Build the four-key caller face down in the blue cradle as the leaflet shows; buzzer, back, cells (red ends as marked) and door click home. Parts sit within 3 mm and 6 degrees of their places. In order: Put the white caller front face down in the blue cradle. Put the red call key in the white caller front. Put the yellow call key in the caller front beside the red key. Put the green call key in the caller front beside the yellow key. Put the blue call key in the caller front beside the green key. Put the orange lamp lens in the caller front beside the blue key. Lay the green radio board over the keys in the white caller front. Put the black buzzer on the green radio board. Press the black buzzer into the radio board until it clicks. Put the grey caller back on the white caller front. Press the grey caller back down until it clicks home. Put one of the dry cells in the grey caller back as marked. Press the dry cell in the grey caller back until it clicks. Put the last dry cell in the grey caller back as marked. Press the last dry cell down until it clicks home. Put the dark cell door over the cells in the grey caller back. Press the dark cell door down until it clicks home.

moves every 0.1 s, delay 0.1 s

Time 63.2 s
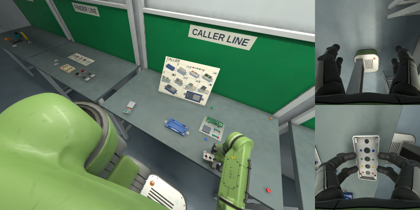C551 R577676291500600500459500409044t518469634i518529631m482529631r482469633e545623221 L372660316500600500561500579126t518574647i518426647m482426647r482574647e437615280

R468482538500503501500
R464490541500503500500
R463495541500503500500
R463498542501503501500
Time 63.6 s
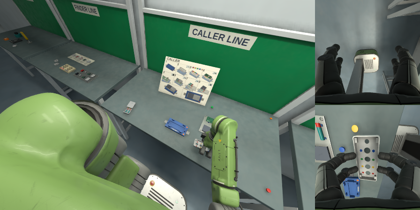C551 R562667308501600499456500410045t518469634i518529631m482529630r482469632e547620232 L372660316500600500561500579126t518574647i518426647m482426647r482574647e437615280

R464499541501503501500
R463500541501503501500
R463501542501503501500
R464502542501503501500
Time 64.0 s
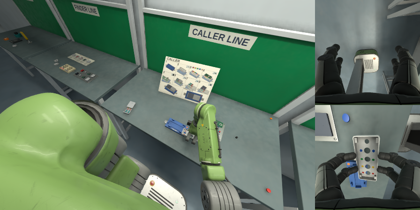C551 R548667323500600499452499412045t518469634i518529631m482529630r482469632e545619248 L372660316500600500561500579126t518574647i518426647m482426647r482574647e437615280

R465503541501503500500t500509496i500490497m500490497
R468507536501503500500
R474510529
R484512518502501501500
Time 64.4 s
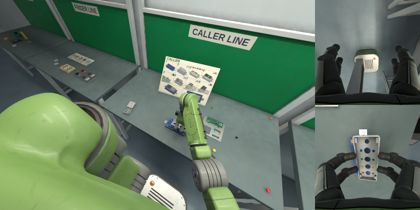C551 R532669342501600498448499415045t518469633i518530631m482530630r482469632e540616264 L372660316500600500561500579126t518574647i518426647m482426647r482574647e437615280

R492512509
R498508502
hold
hold
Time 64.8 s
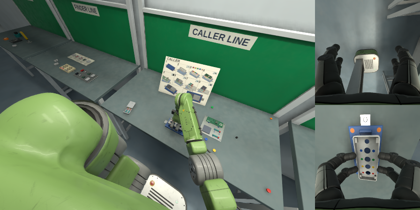C551 R529673346500600499448500415045t518469633i518530631m482530630r482469632e538616269 L372660316500600500561500579126t518574647i518426647m482426647r482574647e438615280

hold
R501503498506500496500
R502506498512501493500
R502508497512501494500
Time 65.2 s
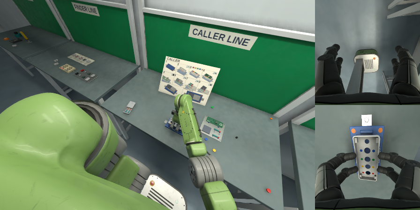C551 R529674345504600505448506415045t518469633i518530631m482530630r482469632e537617267 L372660316500600500561500579126t518574647i518426647m482426647r482574647e437615280

R501506497508500496500
R501506498
R500506499
Rt500509495m500490498r500514493
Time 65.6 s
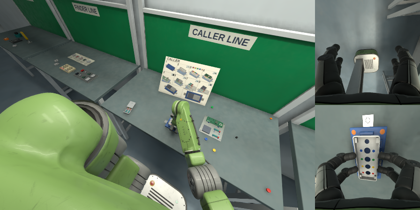C551 R530677346509599515448517416045t518469633i518530631m482530630r482469632e537623261 L372660316500600500561500579126t518574647i518426647m482426647r482574647e437615280

hold
hold
hold
R501500499
Rt500507497i500492498m500492498r500511495
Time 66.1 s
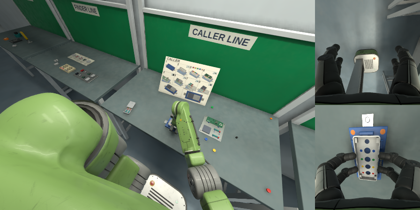C551 R530678346508599514448517416045t518469632i518530631m482530631r482469631e537623261 L372660316500600500561500579126t518574647i518426647m482426647r482574647e437615280

Rt500502499i500497500m500497500r500504499
Rt500499501i500501500m500501500r500499500
Rr500499500
Rt500498503i500502500m500502500r500498501
Rt500497505i500503502m500503502r500497503
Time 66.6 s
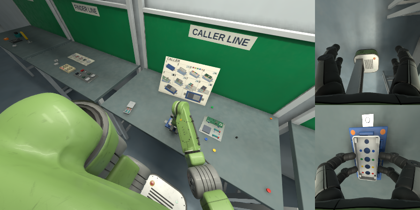C551 R530678346508599514448517416047t518468633i518531631m482531631r482468631e537623261 L372660316500600500561500579126t518574647i518426647m482426647r482574647e438615280

Rt500494508i500507508m500507508r500493508
Rt500494505
Rt500497502r500497504
Rt500501498
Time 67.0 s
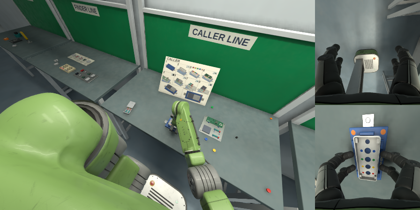C551 R530678346508599514448517416060t518461641i518537638m482537638r482461639e537623261 L372660316500600500561500579126t518574647i518426647m482426647r482574647e437615280

hold
Rt500500498i500502501
R500500498m500502501
R500495498
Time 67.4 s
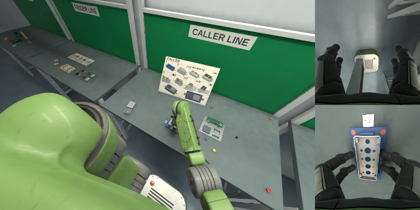C551 R530678346508599514448517416059t518462639i518537638m482537638r482461639e537623261 L372660316500600500561500579126t518574647i518426647m482426647r482574647e437615280

R500488498i500503501
R500481499i500501500
R500478499m500499500
R500480499i500499500
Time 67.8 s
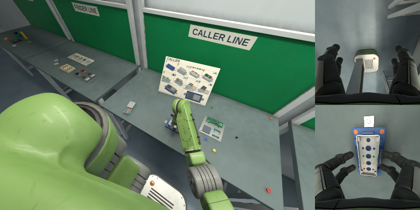C551 R530672346508599514448517416061t518462638i518539639m482539639r482461639e537622261 L372660316500600500561500579126t518574647i518426647m482426647r482574647e437615280

R501485499
R500492499
R500497499
hold
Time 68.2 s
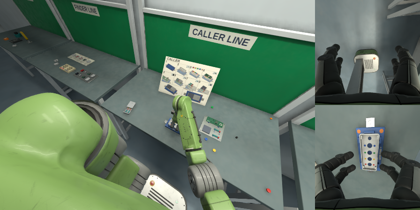C551 R530667346508599514448517416061t518462638i518538639m482538639r482461639e536620262 L372660316500600500561500579126t518574647i518426647m482426647r482574647e437615280

hold
R508499493t500502498i500497496m500498496r500503496
R518499485t500508493i500492492m500492492r500509492
R530499476499500500500t500512493i500488493m500489493r500512493
R537499470498500500500i500489495m500489495r500511495
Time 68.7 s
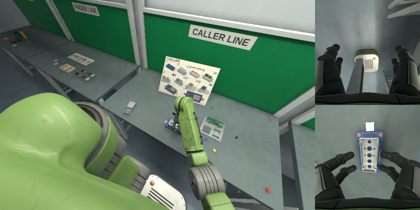C551 R532667344508599514448517416057t518463637i518536637m482536637r482464637e538621259 L372660316500600500561500579126t518574647i518426647m482426647r482574647e438615280

R543500465498500500500i500491498m500491498r500509498
R545500464498500500500t500502499
R546500463497500501500t500502500i500497500
R546499463t500503500
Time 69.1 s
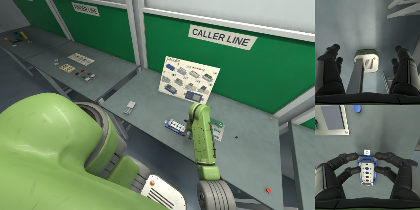C551 R549667330508599512448515416032t518474631i518522630m482523631r482477630e544624247 L372660316500600500561500579126t518574647i518426647m482426647r482574647e437615280

R546500463497500500500t500505499i500499499m500498499r500502499
R546500463t500509497i500492496m500492496r500508496
R547500463497500500500t500501499i500498499m500498499r500502499
R547500463497500500500t500504498i500491497m500491497r500508497
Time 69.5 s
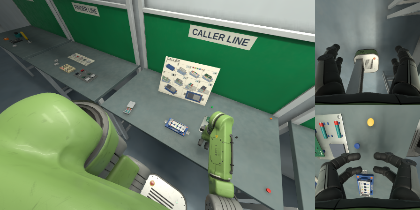C551 R568667315507599510448512416023t518480629i518519629m482519629r482481629e548625237 L372660316500600500561500579126t518574647i518426647m482426647r482574647e437615280

R547500463497500500500t500497502i500504503m500504503r500496503
R546500463
R546500463498500500500
R547500463497500500500
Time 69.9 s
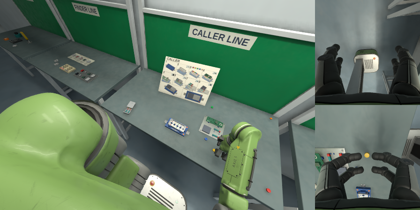C551 R587667300506600507448509415022t518480630i518518630m482518630r482482630e550624229 L372660316500600500561500579126t518574647i518426647m482426647r482574647e437615280

R547500463i500501500m500501500r500499500
R547500463497501499500
R546500462497501499500
R545500461497500500500
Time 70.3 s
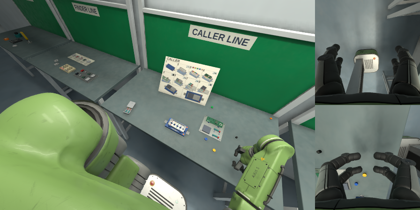C551 R606667285505600504447506415026t518479631i518521631m482521631r482479631e553623227 L372660316500600500561500579126t518574647i518426647m482426647r482574647e437615280

R544500460497500500500
R543500459
R543500459498500499500
R542501460497500500500
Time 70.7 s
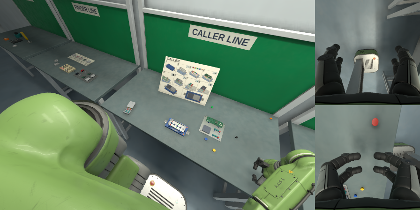C551 R624667269504600501447503415026t518479631i518521631m482521631r482479631e559621227 L372660316500600500561500579126t518574647i518426647m482426647r482574647e437615280

R537505464
R531510471498500500500
R519514481
R509514491
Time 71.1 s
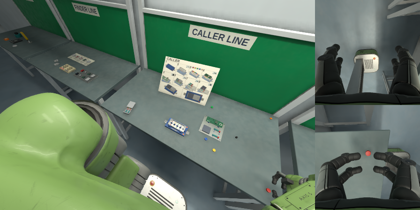C551 R639669254503600498447500415026t518479631i518521631m482521631r482479631e567619226 L372660316500600500561500579126t518574647i518426647m482426647r482574647e437615280

R502509497
R500503499
hold
hold
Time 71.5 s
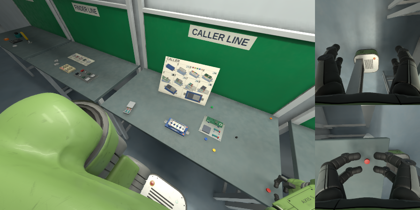C551 R642673252504600497447500415026t518479631i518521631m482521631r482479631e568621226 L372660316500600500561500579126t518574647i518426647m482426647r482574647e437615280

hold
hold
R500506500e499498500
R500512501
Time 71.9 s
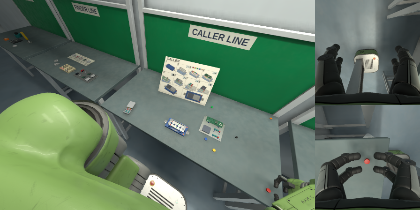C551 R642673252504600497447500415026t518479631i518521631m482521631r482479631e568621226 L372660316500600500561500579126t518574647i518426647m482426647r482574647e437615280

R499515501
R500515500
R500512499500500499500
R500509499
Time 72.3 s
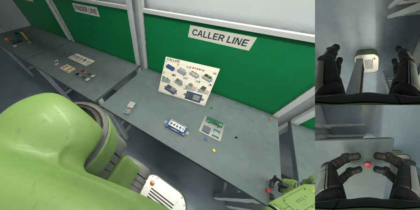C551 R641680253504600497447500415026t518479631i518521631m482521631r482479631e568623226 L372660316500600500561500579126t518574647i518426647m482426647r482574647e437615280

R500506500
R500503500
R500501499
hold
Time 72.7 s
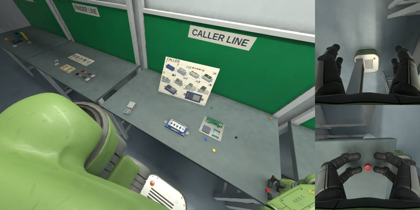C551 R641683253505600497447500415026t518479631i518521631m482521631r482479631e567624226 L372660316500600500561500579126t518574647i518426647m482426647r482574647e437615280

R500500499
hold
Rt500503500i500497500m500497500r500503500
Rt500506500i500495500m500495500r500505500
Ri500495500m500495500r500505500
Ri500495500m500495500r500505500
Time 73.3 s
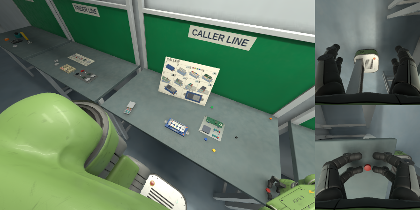C551 R641683253505600497447500415019t518483631i518518631m482518631r482482631e567624226 L372660316500600500561500579126t518574647i518426647m482426647r482574647e437615280

Rt500502500i500495500m500495500r500505500
Rt500502500i500495500m500495500r500505500
Rt500503500i500495500m500495500r500505500
Rt500504500i500495500m500499499r500500499
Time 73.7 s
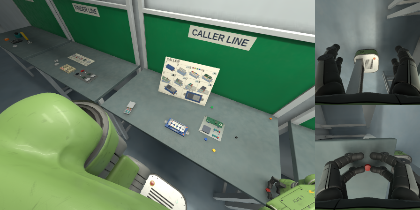C551 R642683253505600497447500415010t518486631i518512631m482514632r482486632e567624226 L372660316500600500561500579126t518574647i518426647m482426647r482574647e437615280

Rt500504500i500495500
Rt500504500i500495500
Rt500504500i500496500
Rt500504500
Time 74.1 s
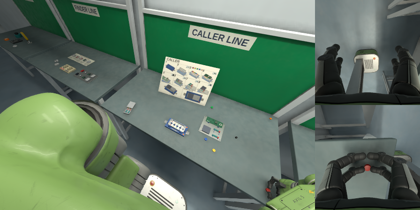C551 R641683253505600497447500415000t518491631i518506631m482514631r482486631e567624226 L372660316500600500561500579126t518574647i518426647m482426647r482574647e437615280

Rt500504500
Rt500500499i500497498m500498499r500502499
R500498499t500500498i500495497m500496498r500504498
R500491499t500501498m500495498r500505498
R499481500
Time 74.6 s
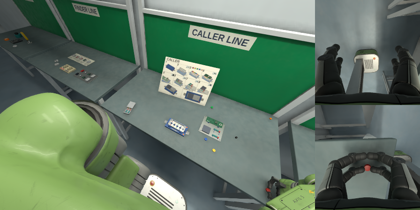C551 R641683253505600497447500415000t518492631i518506631m482514631r482486631e567624226 L372660316500600500561500579126t518574647i518426647m482426647r482574647e437615280

R493469506i500496498
R485463513
R474471523
R465486532
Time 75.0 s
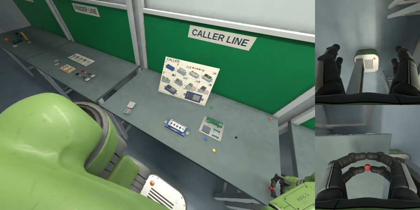C551 R639671255505600497447501415000t518492630i518504631m482513631r482486631e566620226 L372660316500600500561500579126t518574647i518426647m482426647r482574647e437615280

R460496537
R459499538i500497498
R459500537
R458501537
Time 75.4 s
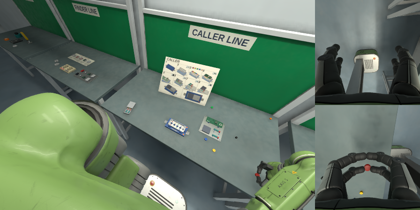C551 R624668270505600497447500415000t518492630i518504631m482513631r482486631e559620228 L372660316500600500561500579126t518574647i518426647m482426647r482574647e437615280

R457500537t500501499
R457500536
R457500535
R457500534
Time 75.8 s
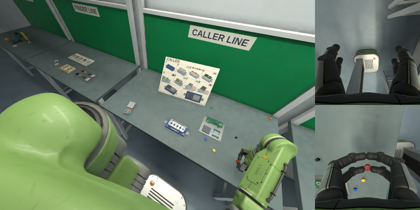C551 R606668285505600497447500415000t518492630i518504630m482513631r482486631e554621230 L372660316500600500561500579126t518574647i518426647m482426647r482574647e437615280

R456500534
R456500534i500498498
R456500534
R456500533
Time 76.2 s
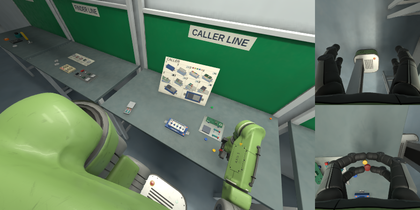C551 R588668300506600497447500415000t518491630i518504630m482513631r482486631e552622234 L372660316500600500561500579126t518574647i518426647m482426647r482574647e437615280

R456499534
R457499534
R457500533501501501500
R456500533
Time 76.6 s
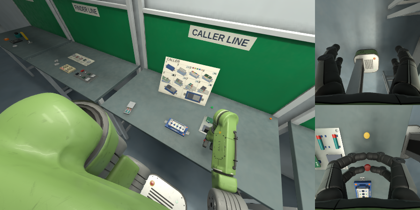C551 R569668314506600497447500415000t518492630i518505630m482513631r482486631e549622243 L372660316500600500561500579126t518574647i518426647m482426647r482574647e437615280

R456499534
R457499534
R457499533
R456499533
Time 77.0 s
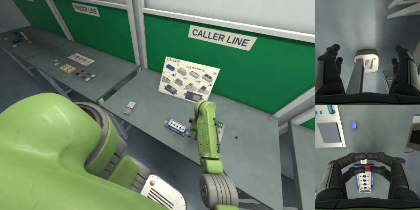C551 R553668327505600496446500416000t518492630i518505630m482513631r482486631e545621255 L372660316500600500561500579126t518574647i518426647m482426647r482574647e437615280

R457499534
R458501533
R464507528
R472513522
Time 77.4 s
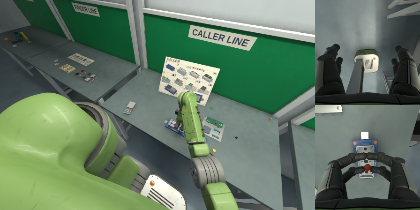C551 R533668342505600496446500416000t518492630i518505630m482513631r482486631e538616269 L372660316500600500561500579126t518574647i518426647m482426647r482574647e437615280

R484516513
R495515505
R501510500
hold
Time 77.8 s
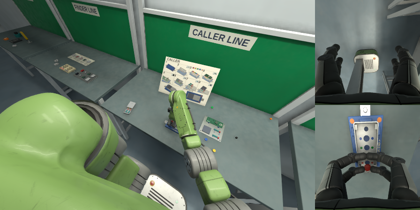C551 R525674349505600496446500416000t518492630i518505630m482513631r482486631e534615274 L372661316500600500561500579126t518574647i518426647m482426647r482574647e438615279

hold
hold
R500501499
R500503499
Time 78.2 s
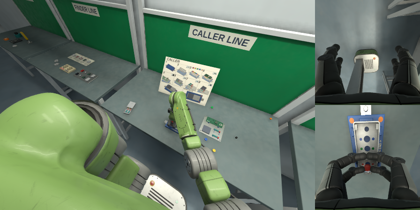C551 R525675349505600497446500416000t518492630i518505630m482513631r482486631e534616274 L372660316500600500561500579126t518574647i518426647m482426647r482574647e437615280

R500504498
R500504498
R501504499
R501502499
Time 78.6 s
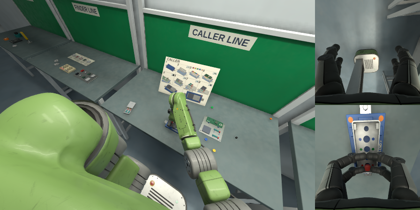C551 R525677349505600497446500416000t518492630i518505630m482513631r482486631e534616274 L372661316500600500561500579126t518574647i518426647m482426647r482574647e438615280

R501501499
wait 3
Rt500500499i500499499m500496498r500504498
Rt500497500i500504500m500498499r500502499
Rt500493500i500510500m500501499r500500499
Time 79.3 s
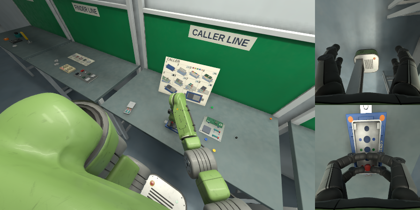C551 R525678349505600497446500416000t518491630i518505630m482513631r482486631e534617274 L372660316500600500561500579126t518574647i518426647m482426647r482574647e438615280

Rt500493501i500511501m500502500r500499500
Ri500508501
Rt500499500
R500497498i500501500
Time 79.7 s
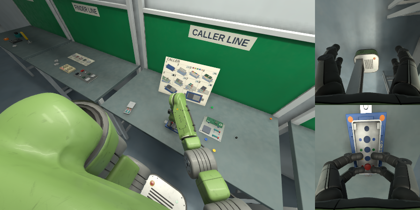C551 R525678349505600497446500416015t518484631i518515631m482514630r482486630e534617274 L372660316500600500561500579126t518574647i518426647m482426647r482574647e438615280

R500491498
R500484499t500501500i500499500
R500479500
R500480499
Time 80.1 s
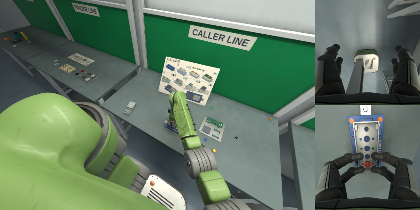C551 R525674349505600497446500416015t518485630i518516631m482515631r482485631e534616274 L372660316500600500561500579126t518574647i518426647m482426647r482574647e438615280

R500483499
R500489499
hold
R501498499
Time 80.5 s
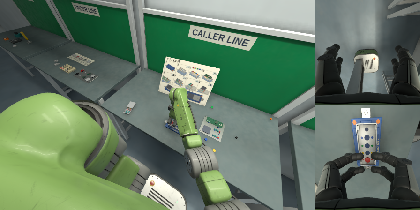C551 R525668349505600497446500416014t518485630i518515631m482515631r482485631e534614275 L372660316500600500561500579126t518574647i518426647m482426647r482574647e438615280

R501499498
hold
hold
hold
R507499494t500497500i500503500m500503500r500497500
